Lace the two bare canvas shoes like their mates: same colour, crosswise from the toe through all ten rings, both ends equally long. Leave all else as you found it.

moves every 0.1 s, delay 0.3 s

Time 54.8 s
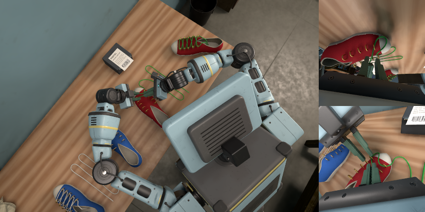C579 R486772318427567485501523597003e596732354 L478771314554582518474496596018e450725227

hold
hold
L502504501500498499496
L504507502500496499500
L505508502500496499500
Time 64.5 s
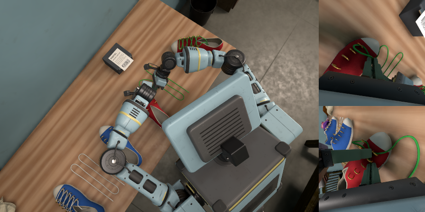C579 R493783319461569439487562578002e591745351 L484778321490596527521476595006e458712237

L492500489501514491500
L492499489502515490521
L491497489502514490500
L491497488501514490500
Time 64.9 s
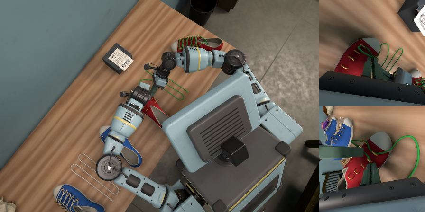C579 R493783319461569439487562578003e591745351 L482774318500596528529473592006e454713231

L491500488501515490500
L492503489502514491500
L493505491501512492500
L496508494501509494500
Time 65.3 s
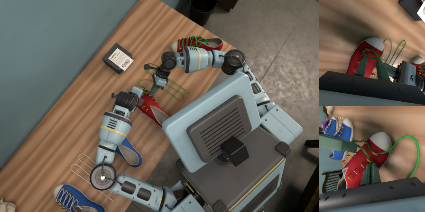C579 R493783319461569439487562578003e591745351 L479773313521594528544465583027e449720222

L500510497501506496500
L502510500500503498500
L503510501
L503507502
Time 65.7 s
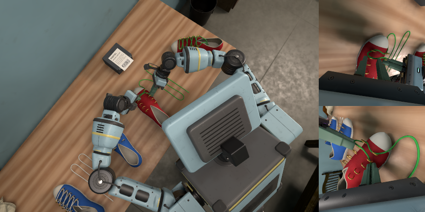C579 R493783319461569439487562578003e591745351 L476775309536590525553458574027e446726218

Le501496502
L500501500
hold
L500501500500500500490
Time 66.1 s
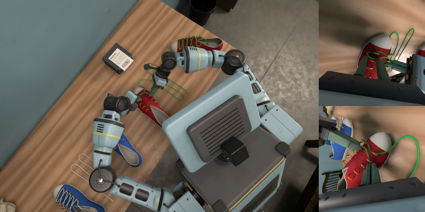C579 R493783319461569439487562578003e591745351 L477779309540589523555457571027e447729219

L500500500500500500490
L500500500500500500491
L500500500500500500491
L500500500500500500491
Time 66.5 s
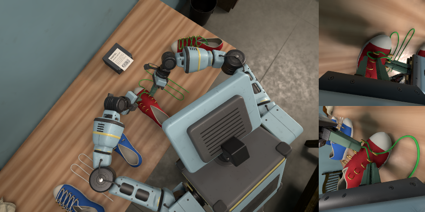C579 R493783319461569439487562578003e591745351 L477780309540589524555457571018e447728219

hold
R502501502500500498500 L500500499
R504501502500498496500
R508501501499496493500
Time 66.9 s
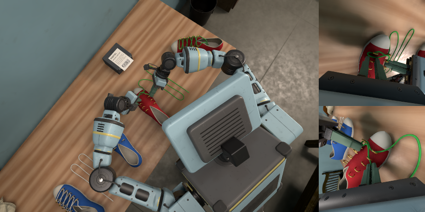C579 R493783319461568438486562577003e591745351 L477780309539589524555456571016e447728219

R511501499498494491500
R514498498495495490500
R516492499491498490500
R518489499488502491500
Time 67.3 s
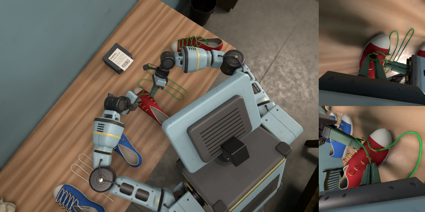C579 R495783319467570437487563577003e589744350 L477780309540589524555456571016e447728219

R518491497486505492500
R518493494484506493500
R517493493484506493500e518509506
R516494493486505493500e516507505
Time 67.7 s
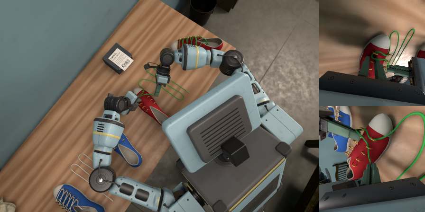C579 R501781318478567429493572570003e589744350 L477780309540589524555456572016e447728219

R513495494488504494500e514507503
R509496495491503496500
R506499497494502497500
R504499499 L500500500500500500511
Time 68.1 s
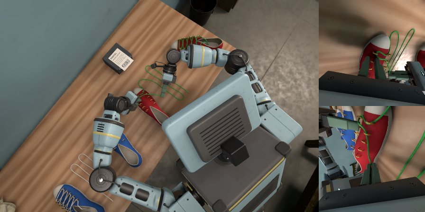C579 R508778316478552417508585551003e597749352 L477780309540589524555456571016e447728219

R502499500499500500500
R500500500
hold
L499496499
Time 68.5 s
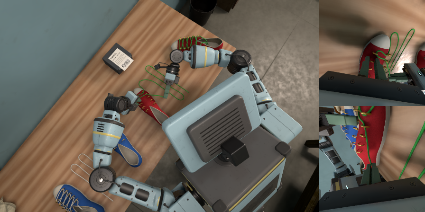C579 R512776314477543413515590540003e601751353 L477780309540589523555457572016e447728219

L496491498
L501484499500497501494
L512476502500491502500
L521474505499487503500
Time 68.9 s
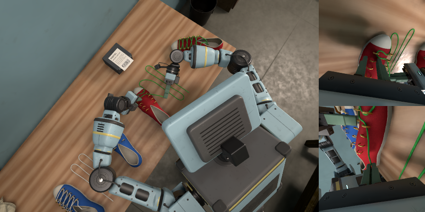C579 R512776314477542412515590540003e601751353 L477779309539589524555457571027e447728219

L525479507499485503500
L526486508499484503500e506479507
L527492508499484503500e508478510
L527498508500484503500
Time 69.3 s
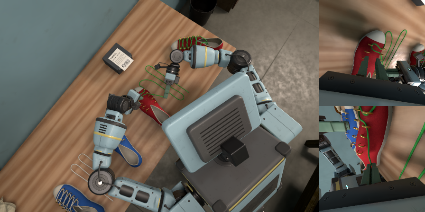C579 R512776314477542412515590540003e601751353 L481770310534590527547459578021e447722219

L526506508500484503500
L523511507499486502497
L519511506499489501500
L513511505500492501500
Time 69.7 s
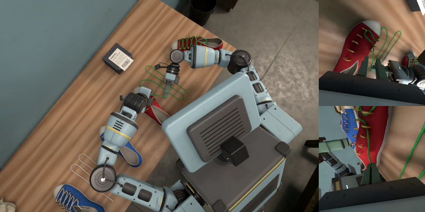C579 R512776314477542412515590540003e601751353 L491766313523592533531461587021e450713223

L506510504
L502507502
L500503501500500500500
hold
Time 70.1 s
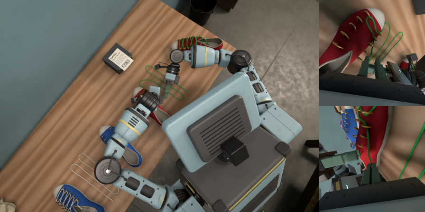C579 R512776314477542412515590540003e601751353 L501771316512593536514463592018e454711230

hold
L500504501500500500496
L500509501500501501500
L500510501e501502503
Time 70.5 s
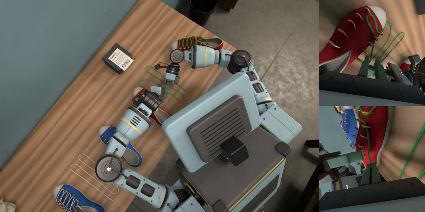C579 R512776314477542412515590540003e601751353 L501773316512593536514463592018e455712231

L500508501e501500502
L500505501
hold
hold
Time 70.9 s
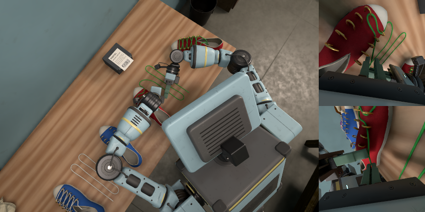C579 R512776314477542412515590540003e601751353 L501776317511593536515463592014e455713232

L500500500500500500486
hold
hold
hold
hold
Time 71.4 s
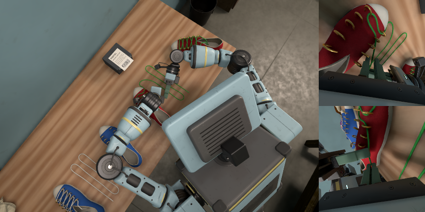C579 R512776314477542412515590540003e601751353 L501777317511593536515463592014e455713233

hold
R500500500500500500510
R500500500500500500507
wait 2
R501498503
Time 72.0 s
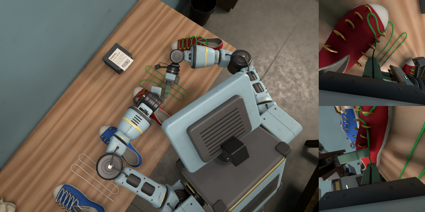C579 R512776314477542412515590540004e601751353 L501777317511593536515463592002e455713233

R503495510
R501494514502499502503 L497497500501500499500
R496495513505497506500 L493491501501499497500
R491497510508495509500 L487486501503497495500
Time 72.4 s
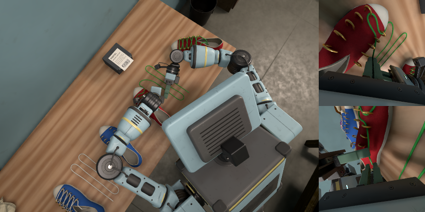C579 R512776314477542412515590540009e601751353 L501777317511593536515463592002e455713233

R488500507510493511500 L478483500505495491500
R487502504511493512500 L476485497505494489500
R486502504511493512500 L478492495505494491500
R486501505511493513500 L484497496504496493500
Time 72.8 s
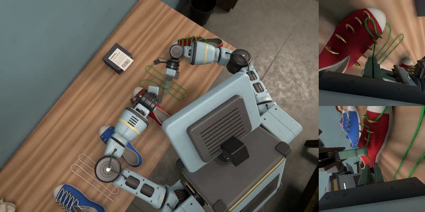C579 R511774320477547414506588547012e599749353 L498774318514591538511460591002e453713229

R486501505511493513500e489493497 L490499497503497495500
R486502505510494512500e490491498 L495499499
R487502504511493512500e491495497
R487501505511493513500e491497497 L500500500500500500500
